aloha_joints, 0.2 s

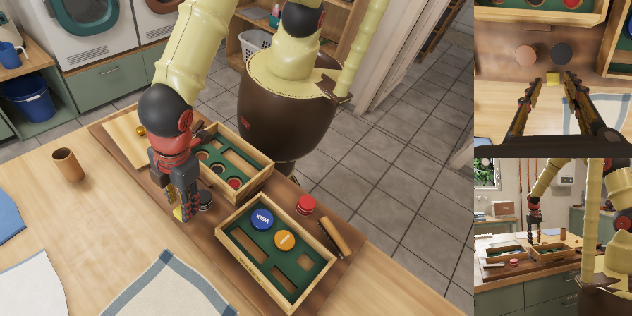R joints -27 25 29 79 0 47 8, 593 293 954, 0 0 -100, -33 94 0, 47. Torso joints 254. Camera 693 616 1505, -40 -52 -76, -84 53 8
[-0.479, 0.433, 0.504, 1.385, -0.001, 0.817, 0.146, 0.36, 0.254]

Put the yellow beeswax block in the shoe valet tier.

[-0.480, 0.445, 0.513, 1.385, -0.001, 0.795, 0.147, 0.36, 0.254]
